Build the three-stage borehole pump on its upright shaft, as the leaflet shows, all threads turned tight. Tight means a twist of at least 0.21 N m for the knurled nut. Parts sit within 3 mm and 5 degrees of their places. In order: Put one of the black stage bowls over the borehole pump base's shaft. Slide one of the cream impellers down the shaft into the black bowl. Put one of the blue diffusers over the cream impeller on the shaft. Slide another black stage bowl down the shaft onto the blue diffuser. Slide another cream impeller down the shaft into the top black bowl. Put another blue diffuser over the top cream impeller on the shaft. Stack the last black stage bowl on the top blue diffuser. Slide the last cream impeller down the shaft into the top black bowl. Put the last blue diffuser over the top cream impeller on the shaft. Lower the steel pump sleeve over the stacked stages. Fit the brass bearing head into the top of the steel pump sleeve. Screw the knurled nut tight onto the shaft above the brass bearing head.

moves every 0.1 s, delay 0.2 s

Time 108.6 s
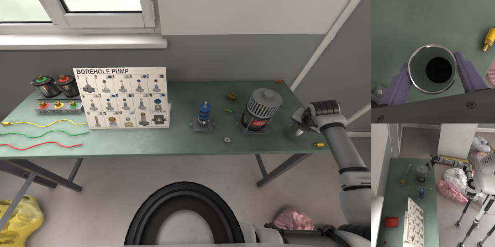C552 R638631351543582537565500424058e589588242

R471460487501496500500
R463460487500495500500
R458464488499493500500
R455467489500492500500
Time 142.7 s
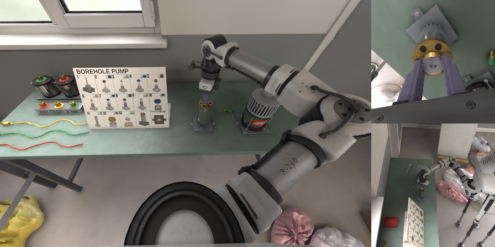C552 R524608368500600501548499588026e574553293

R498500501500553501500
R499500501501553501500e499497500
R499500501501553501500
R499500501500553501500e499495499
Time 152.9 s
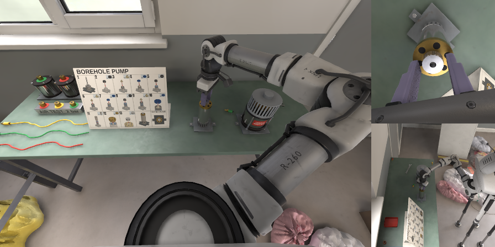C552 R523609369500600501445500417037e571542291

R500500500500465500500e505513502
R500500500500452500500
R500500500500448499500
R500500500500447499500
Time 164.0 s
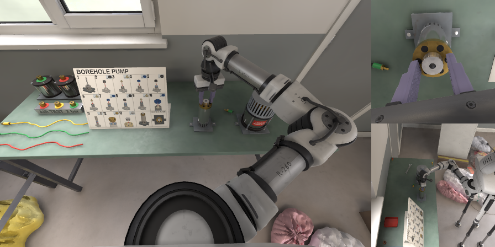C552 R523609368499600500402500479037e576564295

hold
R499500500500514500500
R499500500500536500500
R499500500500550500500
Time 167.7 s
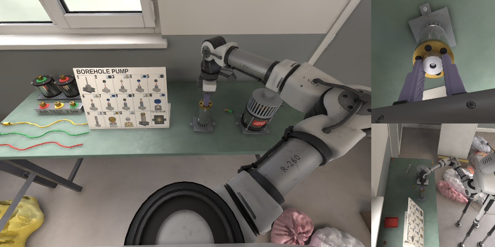C552 R523609368500600501492501400032e573549292

R500500499
R500497499
R500486500
R500474499
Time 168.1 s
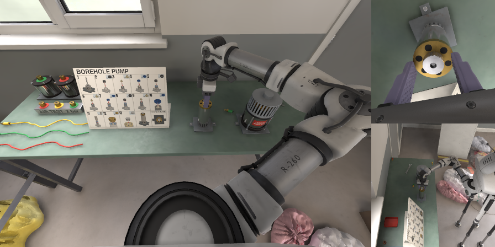C552 R523609368500600501491501400050e573548292

R499464493e499489494
R498458487e502497494
R497458482e503495491
R496463479
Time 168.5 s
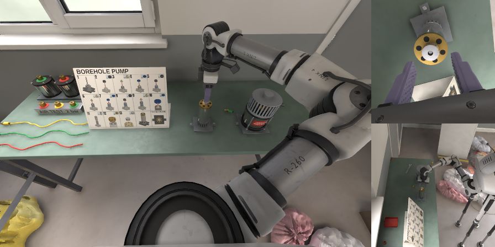C552 R523597366500600501491501400050e572545290

R496471481
R497479486
R499489493
hold
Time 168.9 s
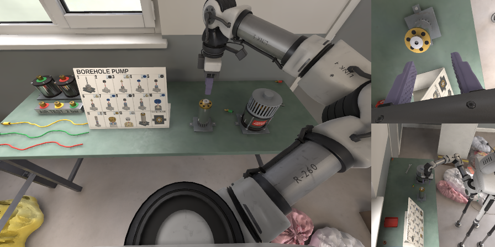C552 R521582358500600501491501400050e573541286

hold
hold
hold
hold
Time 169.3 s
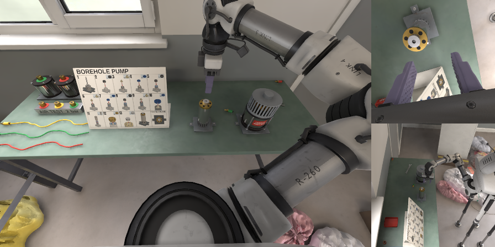C552 R521580357500600501491501400050e573539284

hold
hold
hold
hold
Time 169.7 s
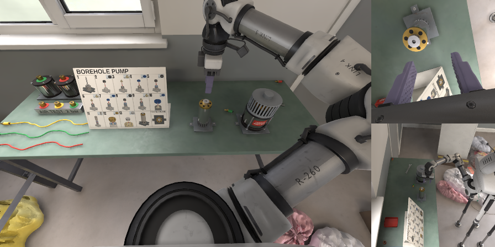C552 R521580357500600501491501400050e573539284

done
